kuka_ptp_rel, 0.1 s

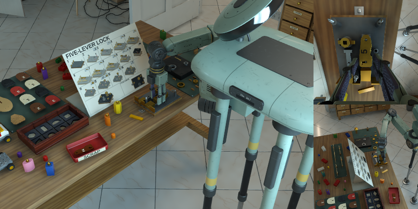R joints 71 108 -80 136 -70 83 156, 546 5 844, 0 0 -100, -100 -1 0, 41. Torso joints 582. Base. Camera -488 1015 1960, 56 -54 -63, -70 -71 0

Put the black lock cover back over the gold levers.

PTP_REL {A1 0.17, A2 0.35, A3 0.94, A4 -0.28, A5 0.92, A6 0.45, A7 -0.23}
